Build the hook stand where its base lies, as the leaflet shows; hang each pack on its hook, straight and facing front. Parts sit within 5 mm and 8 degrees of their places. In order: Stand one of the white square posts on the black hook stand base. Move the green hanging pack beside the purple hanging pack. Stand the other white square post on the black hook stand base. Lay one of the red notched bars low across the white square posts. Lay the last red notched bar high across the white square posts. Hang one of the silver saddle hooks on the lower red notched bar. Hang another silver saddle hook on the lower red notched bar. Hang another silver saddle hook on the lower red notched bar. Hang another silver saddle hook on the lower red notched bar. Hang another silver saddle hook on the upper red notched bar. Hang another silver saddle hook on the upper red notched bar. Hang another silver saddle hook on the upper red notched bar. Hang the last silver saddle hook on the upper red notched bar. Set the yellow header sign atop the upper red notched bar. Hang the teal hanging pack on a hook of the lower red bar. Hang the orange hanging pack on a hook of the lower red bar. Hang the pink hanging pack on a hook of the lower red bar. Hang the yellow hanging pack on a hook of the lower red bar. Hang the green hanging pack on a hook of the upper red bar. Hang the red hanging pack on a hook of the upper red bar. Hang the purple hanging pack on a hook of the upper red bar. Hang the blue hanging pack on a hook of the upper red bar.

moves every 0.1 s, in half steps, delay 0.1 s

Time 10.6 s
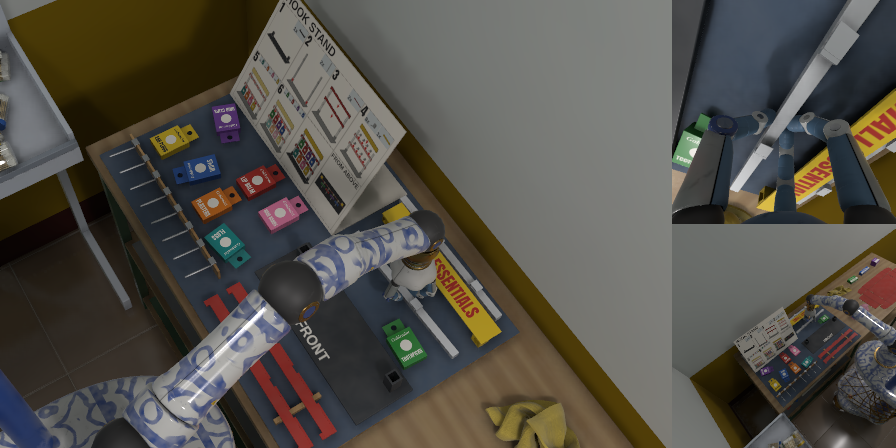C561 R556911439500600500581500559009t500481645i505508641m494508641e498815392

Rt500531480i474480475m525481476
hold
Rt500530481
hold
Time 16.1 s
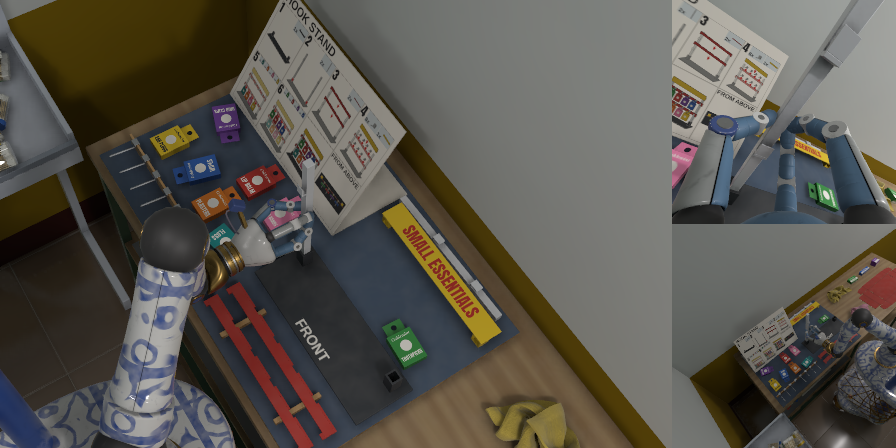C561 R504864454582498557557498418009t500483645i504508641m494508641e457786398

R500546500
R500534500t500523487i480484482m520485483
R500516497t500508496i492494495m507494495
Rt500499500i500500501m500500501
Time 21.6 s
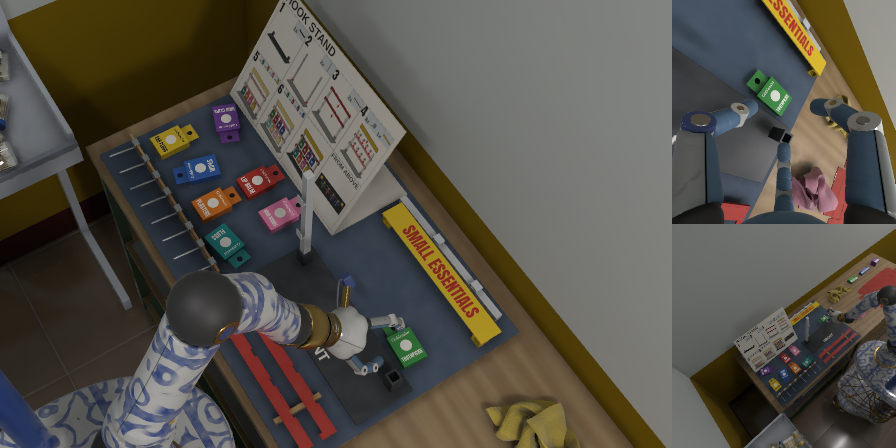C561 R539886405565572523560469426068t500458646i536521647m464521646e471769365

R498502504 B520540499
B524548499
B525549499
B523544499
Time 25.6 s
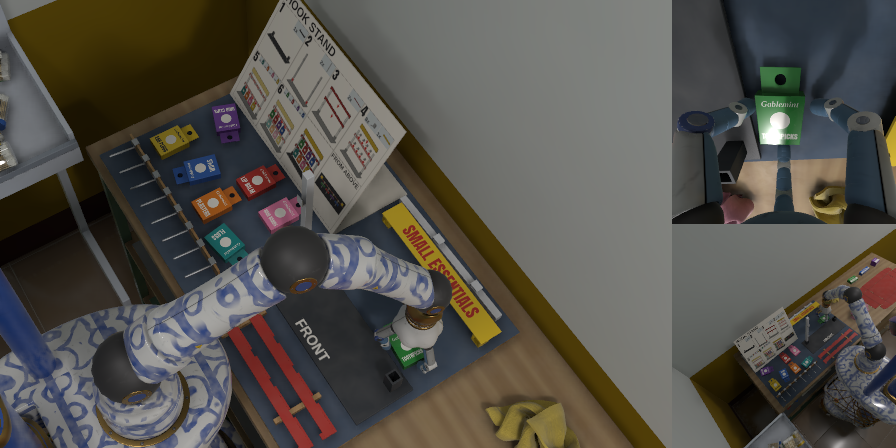C561 R556910409499600501600501499070t500456646i536521647m464521646e500791394

hold
Rt500504501
Ri497499500m502499500
Rt500506500i495498500m504498500
hold
Ri495497500m504498500
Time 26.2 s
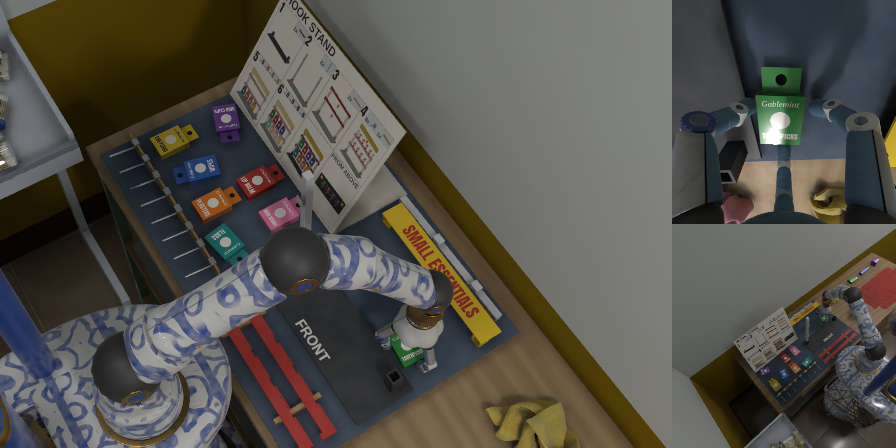C561 R556909409498600501600502499066t500457647i534520647m466520647e500792394

Ri495497500m504497500
Ri495497500m504497500
Rt500501500i495497500m504497500
Ri499499500m501500500
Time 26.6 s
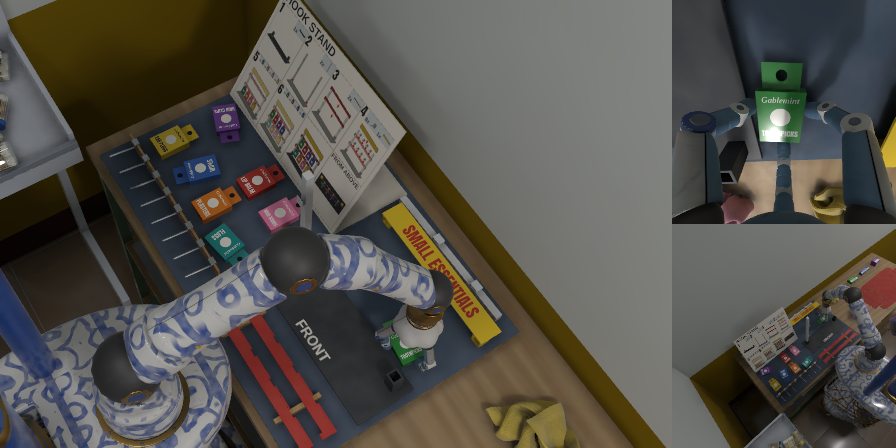C561 R556909409498600501600502498059t500457647i529517647m469517647e500792394

Rt500505499i495497498m505498499
Rt500506499m505498498
Rm505497498
hold
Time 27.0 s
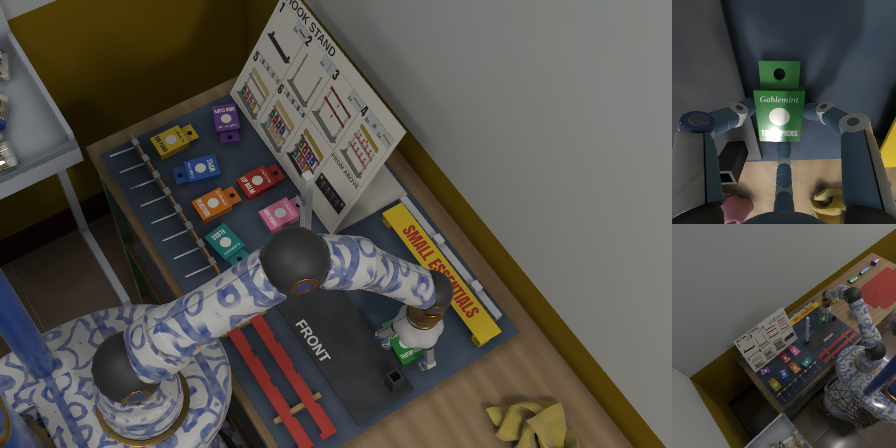C561 R556910409498600501600502498056t500457646i527516646m471517646e500792394

Ri497497499m503498500
Rm502498500
hold
Rt500504500m502498499
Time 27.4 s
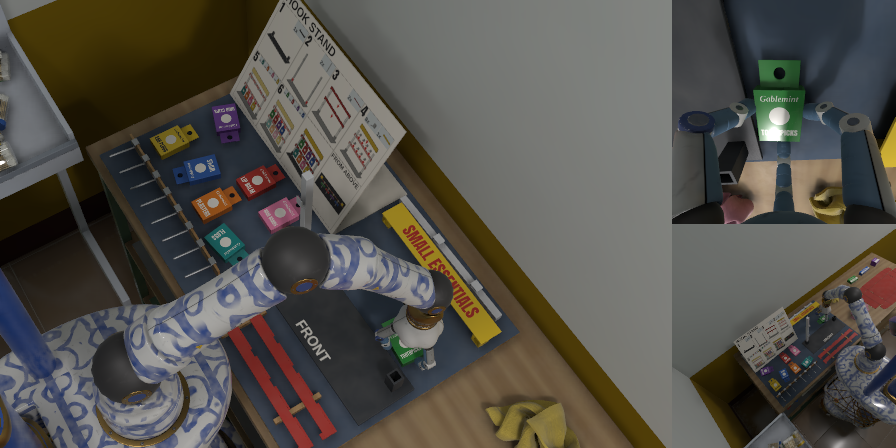C561 R556910409498600501600502498056t500457646i527516646m471516646e500792394

Rt500501500i499499500m501500500
Rt500499500i501500500m500501500
Rt500499500i501501500m499501500
Rt500498500i502501500m498501500
Rt500498501i502501500m497501500
Rt500497501m498501500
hold
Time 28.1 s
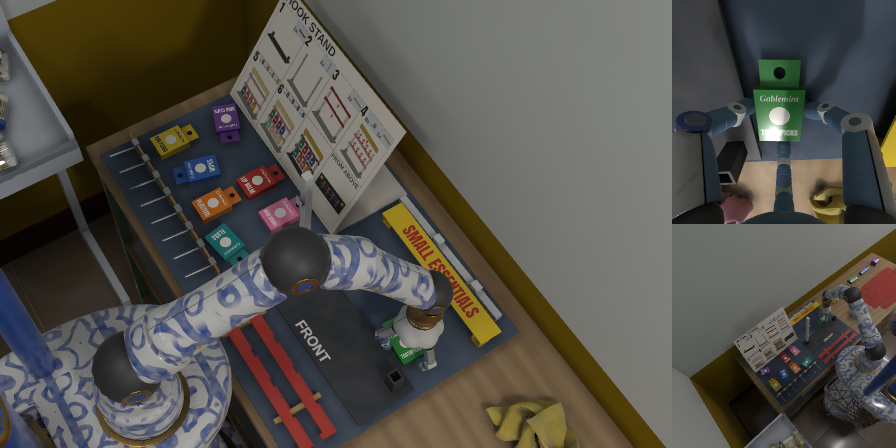C561 R556910409499600501600502499060t500455646i529517647m469517646e500792394

hold
Rt500497501
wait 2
R500486500
R500466500
R500452500t500501500i503502500m497502500
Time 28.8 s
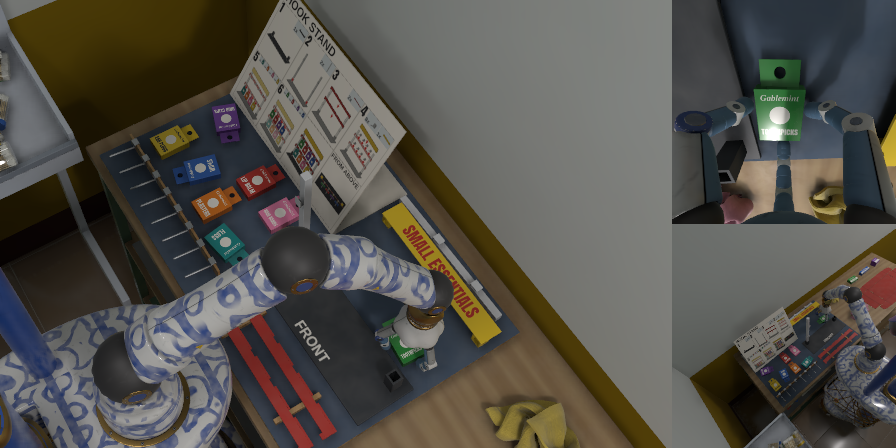C561 R557909409499600501600501499063t500453647i530517647m468518646e499791394

R498454501t500503500i506503500m496503500
R500470500t500504500i506503500m496503500
Rt500505500
hold
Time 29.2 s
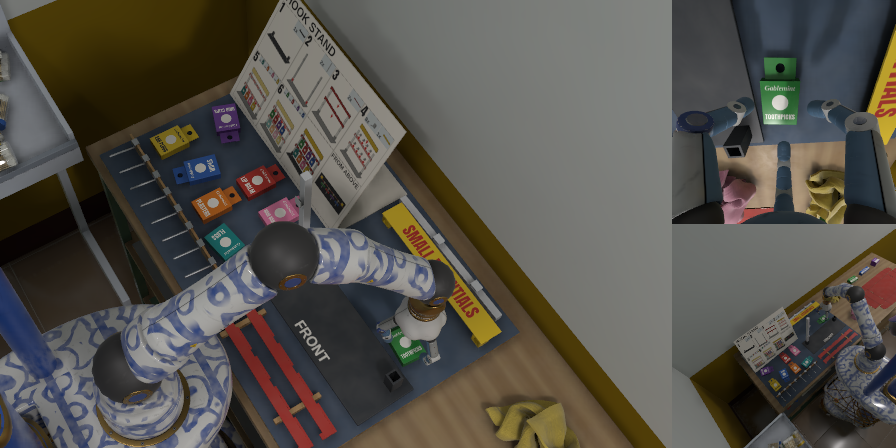C561 R556900409500600501600500499068t500454647i534520647m465520646e495786393

hold
hold
R495522506501502502500
R490542510501504502500
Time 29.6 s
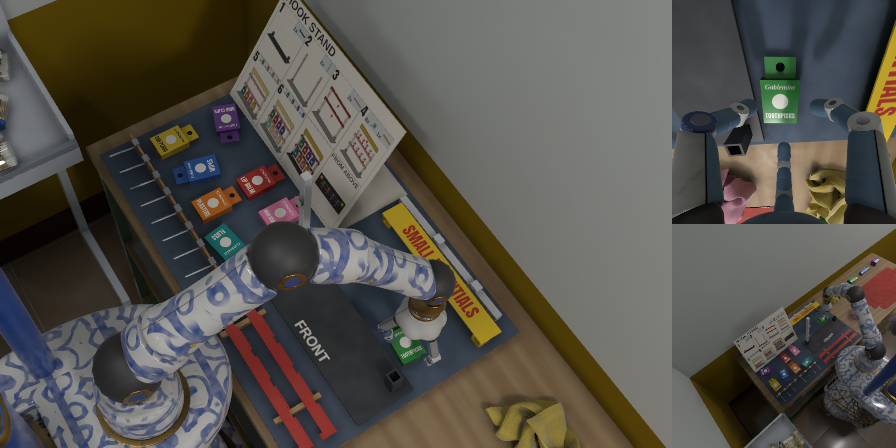C561 R557900409500600501600500498067t500458647i536521647m464521646e495786393

R492540509
R495528504
R500520500
R500518500
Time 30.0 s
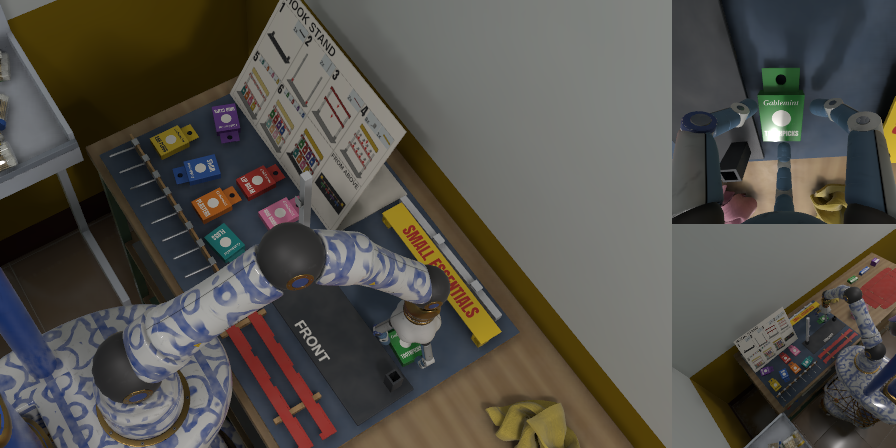C561 R555908410499600501600501497068t500458647i536521647m464521646e498790395

R500512500
R502506499
R504502499
R504502499
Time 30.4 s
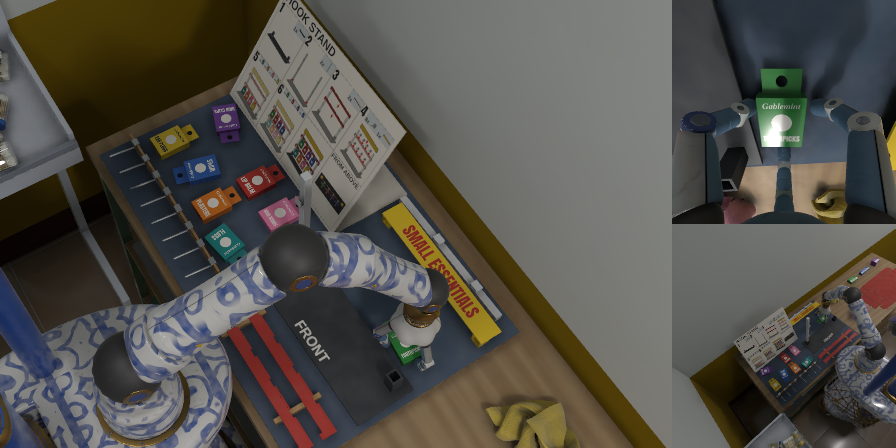C561 R555910410499600501600501497068t500458647i536521647m464521646e499791395

hold
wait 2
Rt500505500i496498500m504497500
hold
Rt500505500i496498500
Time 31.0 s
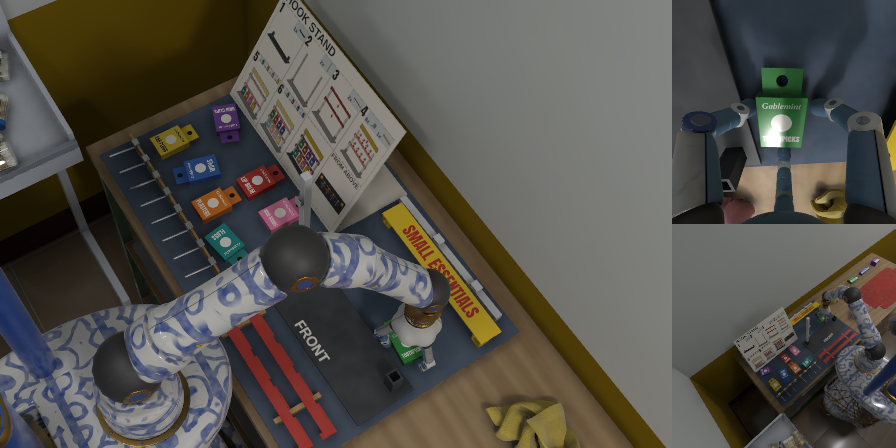C561 R556911410499600501600501497066t500459647i536520647m465521646e500792395

Rt500505500i496498500m504498500
Rt500502499i497498499m503499499
Rt500504499i494496499m506497499
hold
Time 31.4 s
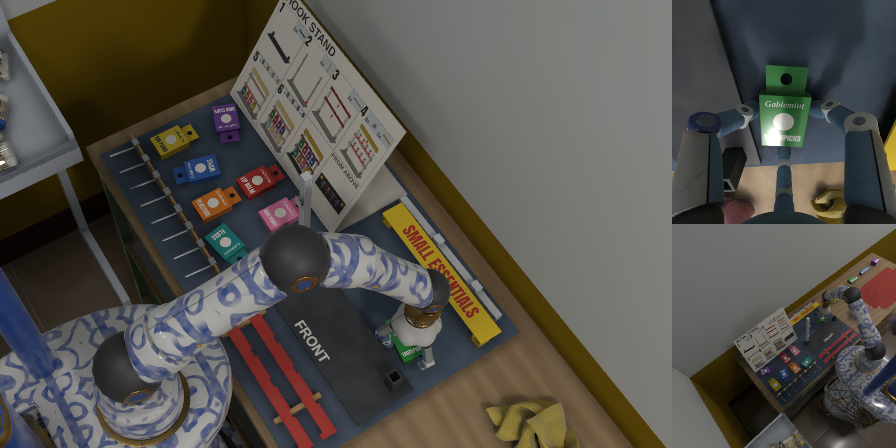C561 R556911410499600501600501497059t500463647i533519647m468519646e500792395

Rt500505499m506496499
Rm505496499
Rt500506499
Rm504497499
R498488501
R498464504
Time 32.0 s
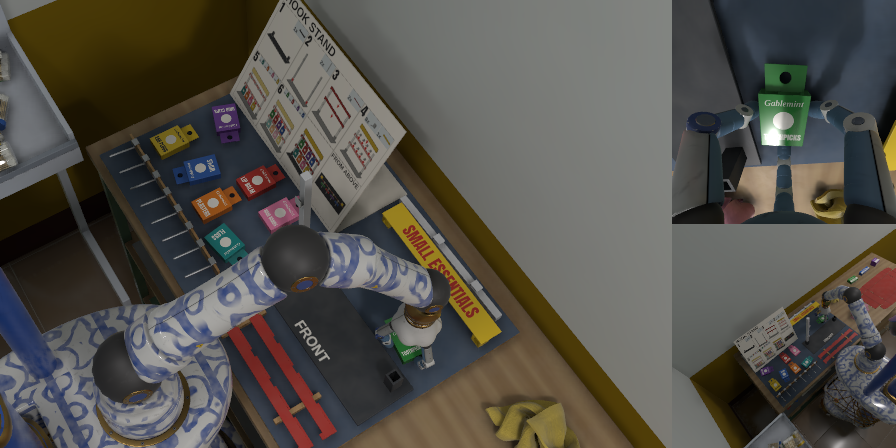C561 R556911410499600501600501497057t500463647i532519647m469518646e500792395

R492446516500502500500
R481440535500506503500
R470442556498510504500
R459446578496512505500t500505499i495495498m504496499
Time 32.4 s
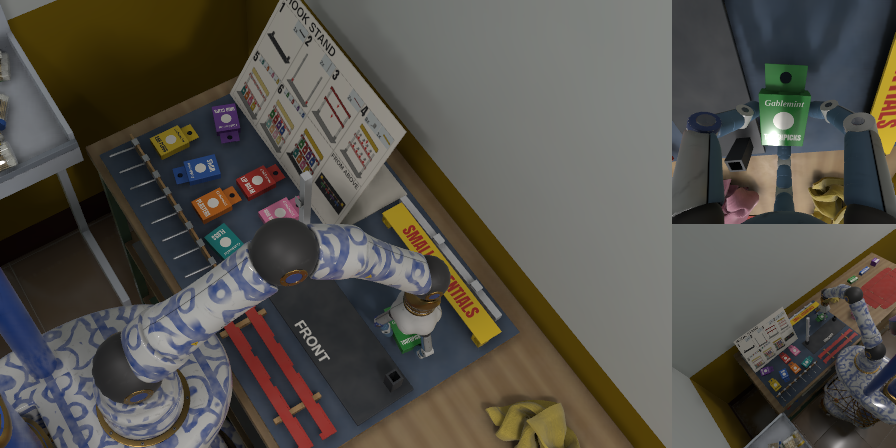C561 R554901414499600501600501495057t500463647i532519647m469518646e495786396

R449452591496514508500
R441460600496514508500
R437466602498514507500
R433470603498512507500
